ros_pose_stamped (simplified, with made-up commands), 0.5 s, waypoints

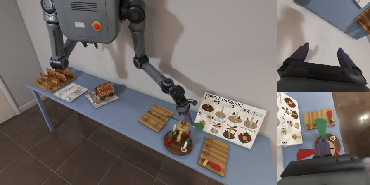R -180 -637 1038, -20 -50 -84, -93 38 0, 3. L 420 225 1239, 56 0 -83, 0 100 0, 94. Base. Camera -912 -382 1755, 80 9 -59, 13 -99 4
right_pose: {position: {x: -0.1804, y: -0.6366, z: 1.0381}, orientation: {x: 0.535, y: -0.797, z: 0.159, w: 0.233}}
right_gripper: {position: 0.0027}
left_pose: {position: {x: 0.4202, y: 0.2250, z: 1.2386}, orientation: {x: 0.000, y: 0.955, z: 0.003, w: 0.295}}
left_gripper: {position: 0.0940}
base: {forward: 0.0000, left: 0.0000, turn_left: 0.000}

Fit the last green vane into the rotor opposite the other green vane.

right_pose: {position: {x: -0.1807, y: -0.6342, z: 1.0337}, orientation: {x: 0.527, y: -0.791, z: 0.163, w: 0.265}}
right_gripper: {position: 0.0003}
left_pose: {position: {x: 0.4204, y: 0.2251, z: 1.2383}, orientation: {x: 0.000, y: 0.955, z: 0.002, w: 0.295}}
base: {forward: 0.0000, left: -0.0004, turn_left: 0.000}
